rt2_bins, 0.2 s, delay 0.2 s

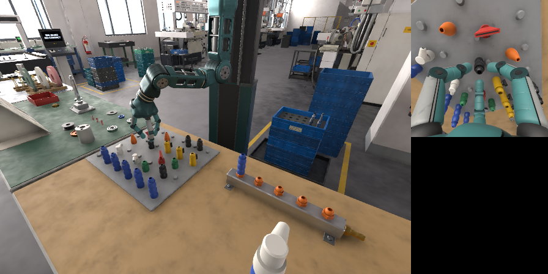R 349 -179 60, 0 0 -100, -41 91 0, 34, tips 0 -25 152, 22 13 152, -22 13 153. Base. Camera 815 308 438, -76 -38 -52, -45 89 -1

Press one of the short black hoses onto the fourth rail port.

0 128 128 124 128 128 128 195 128 128 128 128 128 128 128 128 128 128 128 128
